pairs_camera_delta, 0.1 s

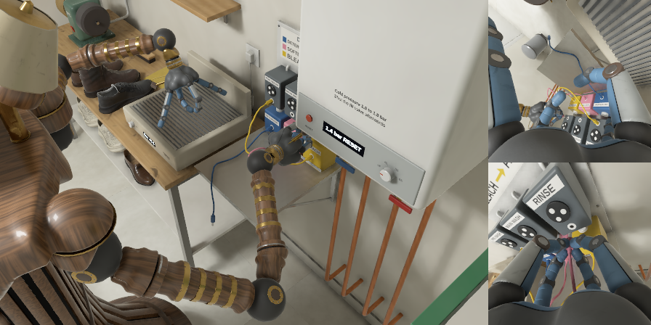R 201 -93 1604, 54 -34 77, -3 91 42, 9, tips 0 -13 177, 14 0 178, 1 15 178, -16 0 177. L -186 -191 1709, 35 88 32, -52 -10 85, 29, tips 0 24 163, 144 0 160, 0 -24 163, -146 0 158. Base. Camera 2115, -4 -71 -70

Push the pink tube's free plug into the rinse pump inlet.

R: position x=+9 y=-4 z=+4 rotation rx=-1.3 ry=-1.3 rz=+1.4 grip=-8 thumb thumb_x=+0 thumb_y=+34 thumb_z=-28 index index_x=-48 index_y=+0 index_z=-45 middle middle_x=-1 middle_y=-49 middle_z=-46 ring ring_x=+47 ring_y=+0 ring_z=-43 | L: position x=+0 y=+0 z=+0 grip=+1 thumb thumb_x=+0 thumb_y=+0 thumb_z=+0 index index_x=+3 index_y=+0 index_z=-2 middle middle_x=+0 middle_y=+0 middle_z=+0 ring ring_x=+1 ring_y=+0 ring_z=+0 | base forward=+0 left=+0 turn_left=+0.0
